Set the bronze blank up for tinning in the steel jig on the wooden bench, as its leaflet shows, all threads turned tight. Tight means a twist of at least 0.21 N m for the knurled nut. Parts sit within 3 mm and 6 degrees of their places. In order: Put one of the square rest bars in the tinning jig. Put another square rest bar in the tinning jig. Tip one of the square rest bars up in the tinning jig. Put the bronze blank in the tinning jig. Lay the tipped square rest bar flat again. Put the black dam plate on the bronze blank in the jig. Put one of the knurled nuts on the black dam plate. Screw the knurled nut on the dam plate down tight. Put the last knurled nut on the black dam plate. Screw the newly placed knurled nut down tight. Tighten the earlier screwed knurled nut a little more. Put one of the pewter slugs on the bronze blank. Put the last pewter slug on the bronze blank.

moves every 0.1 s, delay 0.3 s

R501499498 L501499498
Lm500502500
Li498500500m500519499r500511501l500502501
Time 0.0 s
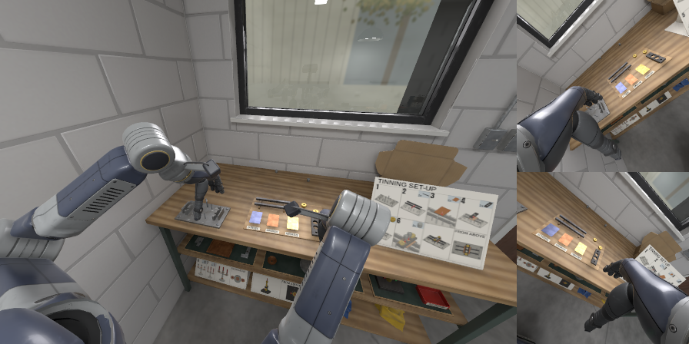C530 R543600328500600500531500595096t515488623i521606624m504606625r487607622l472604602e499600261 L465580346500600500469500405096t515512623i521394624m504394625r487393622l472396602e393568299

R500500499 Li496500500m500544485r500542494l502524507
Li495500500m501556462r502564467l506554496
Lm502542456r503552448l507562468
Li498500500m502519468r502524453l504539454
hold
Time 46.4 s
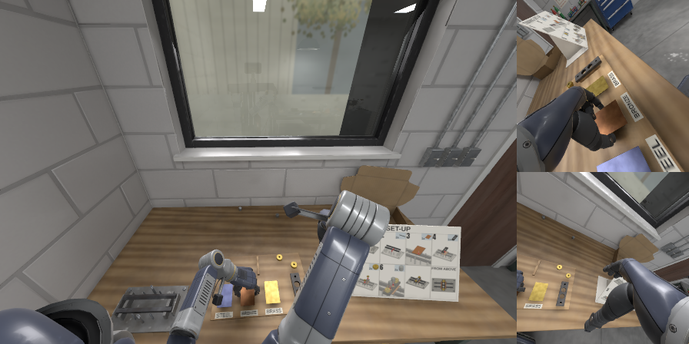C530 R543600328500600500531500595096t515488623i521606624m504606625r487607622l472604602e499600261 L489692338502600500400502493035t515488624i515420625m507457571r490459564l479460558e452640265

L498440499500498500500
L494444498500493500500
L481459496499481500500
L467475495499469500500
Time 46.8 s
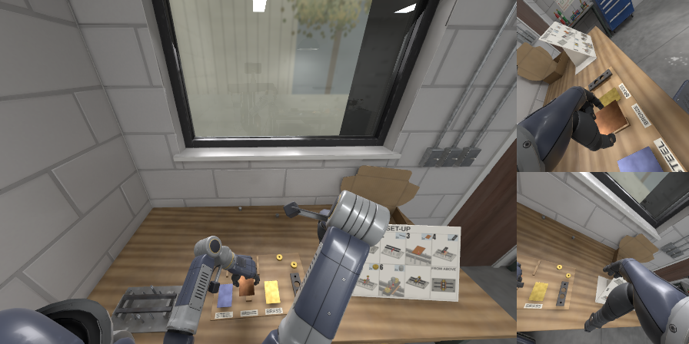C530 R543600328500600500531500595096t515488623i521606624m504606625r487607622l472604602e499600261 L488668338502600501400502492035t515488624i515420625m507457571r490459564l479460557e451640267

L461488494500463499500
L461496494500462500500
L461500494500462500500
L461500495500462500500
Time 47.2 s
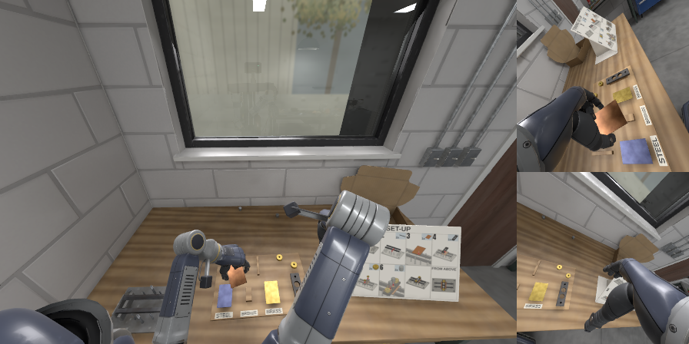C530 R543600328500600500531500595096t515488623i521606624m504606625r487607622l472604602e499600261 L476656337503600502412503452035t515488624i515420625m507457571r490459564l479460557e453641259

L461500495500463500500
L461500495500463501500
L461499494500462501500
L461499494500462500500e510497486
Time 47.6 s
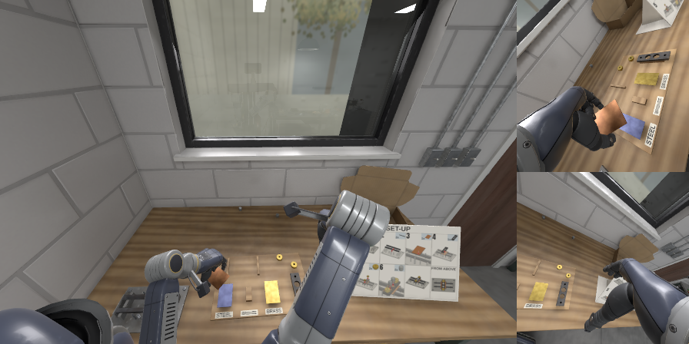C530 R543600328500600500531500595096t515488623i521606624m504606625r487607622l472604602e499600261 L458656335502600502454503412035t515488624i515420625m507457571r490459564l479460557e456640246

L461499494500463500500
L461499495500463501500
L462499495500462501500
L462500495500462500500
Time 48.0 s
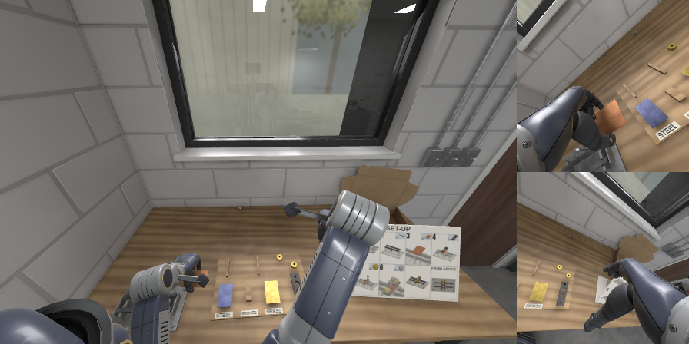C530 R543600328500600500531500595096t515488623i521606624m504606625r487607622l472604602e499600261 L440656333501600503510502401035t515488624i515420625m507457571r490459564l479460557e460639239

L461500495500462500500
L461499495500462501500
L461499495499463501500
L461500495499463500500
